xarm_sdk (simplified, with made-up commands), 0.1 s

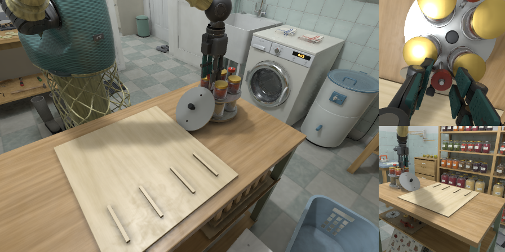R 833 36 202, 1 1 -100, 97 -26 0, 36. Base. Camera 1171 -623 565, -41 64 -65, 82 57 3
arm.set_servo_cartesian([832.9, 36.5, 202.1, 179.8, -0.4, 74.9])
arm.set_gripper_position(275)
base.move(0.0, 0.0, 0.0)

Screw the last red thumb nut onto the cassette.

arm.set_servo_cartesian([832.1, 36.6, 201.8, 179.8, -0.2, 84.4])
base.move(0.1, 0.0, 0.0)
